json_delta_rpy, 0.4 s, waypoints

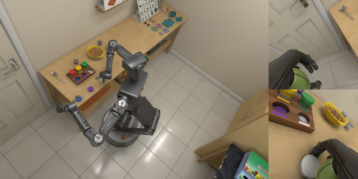R 356 -122 14, 1 -1 -100, 68 -73 1, 58, tips 15 10 124, 24 80 125, 6 84 125, -10 40 66, -22 40 59. L 447 391 164, -1 0 -100, -100 9 1, 26, tips 15 -26 125, 24 -67 126, 6 -67 126, -10 -40 66, -21 -39 60. Base. Camera -75 859 1551, 5 -55 -83, -92 -34 18

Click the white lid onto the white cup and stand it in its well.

{"right": {"position": {"x": 5.0, "y": -17.8, "z": 14.3}, "rotation": {"roll": -0.2, "pitch": -0.5, "yaw": 1.5}, "grip": 0.56, "thumb": {"thumb_x": 0.0, "thumb_y": 1.0, "thumb_z": 0.0}, "index": {"index_x": 0.1, "index_y": 0.2, "index_z": 0.0}, "middle": {"middle_x": 0.0, "middle_y": -7.9, "middle_z": 0.0}, "ring": {"ring_x": -0.1, "ring_y": -0.1, "ring_z": -0.5}, "little": {"little_x": 0.5, "little_y": -0.1, "little_z": -0.7}}, "left": {"position": {"x": 0.0, "y": 0.0, "z": -0.1}, "thumb": {"thumb_x": 0.0, "thumb_y": 0.2, "thumb_z": -0.1}, "index": {"index_x": 0.0, "index_y": -0.5, "index_z": 0.0}, "middle": {"middle_x": 0.0, "middle_y": -0.6, "middle_z": 0.0}, "ring": {"ring_x": 0.0, "ring_y": 0.0, "ring_z": 0.1}, "little": {"little_x": 0.2, "little_y": 0.0, "little_z": 0.2}}, "base": {"forward": 0.0, "left": 0.1, "turn_left": 0.0}}
